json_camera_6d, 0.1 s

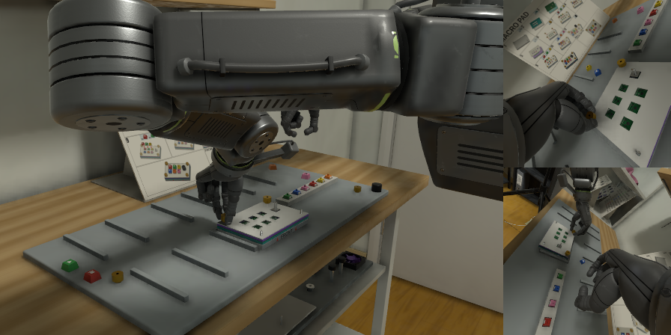R 98 -62 953, -3 96 29, -84 14 -52, 11, tips 15 23 90, 14 56 91, 6 36 62, -8 34 55, -18 33 50. L -44 80 788, -2 95 30, 45 28 -85, 9, tips 12 -28 105, 20 -49 106, 6 -50 105, -8 -34 49, -18 -33 45. Base. Camera 361, 3 -95 -30
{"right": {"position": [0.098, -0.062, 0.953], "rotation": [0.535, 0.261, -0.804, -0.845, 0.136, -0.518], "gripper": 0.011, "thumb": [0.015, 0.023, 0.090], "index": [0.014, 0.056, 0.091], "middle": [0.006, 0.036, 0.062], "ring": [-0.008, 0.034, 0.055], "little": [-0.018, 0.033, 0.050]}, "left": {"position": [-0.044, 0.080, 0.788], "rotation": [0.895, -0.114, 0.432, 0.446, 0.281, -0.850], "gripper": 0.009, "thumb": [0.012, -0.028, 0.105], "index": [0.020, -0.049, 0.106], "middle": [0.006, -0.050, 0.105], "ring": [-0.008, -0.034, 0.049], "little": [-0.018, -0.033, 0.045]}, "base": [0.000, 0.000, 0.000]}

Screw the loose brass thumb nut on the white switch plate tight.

{"right": {"position": [0.098, -0.062, 0.953], "rotation": [0.535, 0.261, -0.804, -0.845, 0.136, -0.518], "gripper": 0.011, "thumb": [0.015, 0.023, 0.090], "index": [0.014, 0.057, 0.091], "middle": [0.006, 0.036, 0.062], "ring": [-0.008, 0.034, 0.055], "little": [-0.018, 0.033, 0.050]}, "left": {"position": [-0.044, 0.080, 0.788], "rotation": [0.895, -0.114, 0.431, 0.446, 0.281, -0.850], "gripper": 0.000, "thumb": [0.013, -0.037, 0.102], "index": [0.019, -0.043, 0.104], "middle": [0.005, -0.046, 0.104], "ring": [-0.009, -0.035, 0.048], "little": [-0.018, -0.035, 0.043]}, "base": [0.000, 0.000, 0.000]}
